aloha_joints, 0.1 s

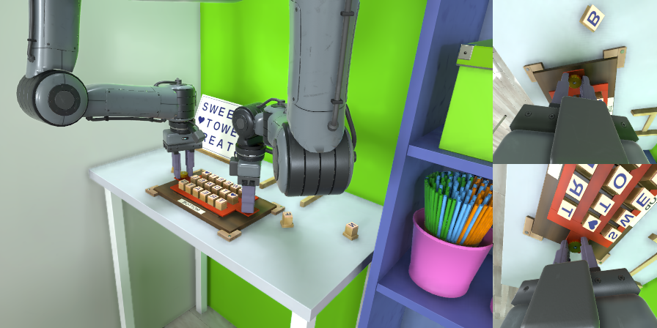R joints 0 5 -43 90 -45 -85 -38, 276 14 42, 0 0 -100, 82 58 0, 25. L joints -20 -4 -4 105 47 -83 22, 289 256 42, 0 0 -100, 91 -42 0, 25. Torso joints 620. Base. Camera -355 -475 495, 72 57 -40, 63 -77 4
[-0.347, -0.063, -0.078, 1.829, 0.817, -1.452, 0.376, 0.26, 0.000, 0.080, -0.743, 1.569, -0.782, -1.490, -0.663, 0.26, 0.620, 0.000, 0.000, 0.000]

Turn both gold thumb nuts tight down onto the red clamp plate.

[-0.367, -0.048, -0.069, 1.844, 0.677, -1.457, 0.227, 0.00, -0.024, 0.085, -0.753, 1.591, -0.640, -1.499, -0.505, 0.00, 0.620, 0.000, 0.000, 0.000]
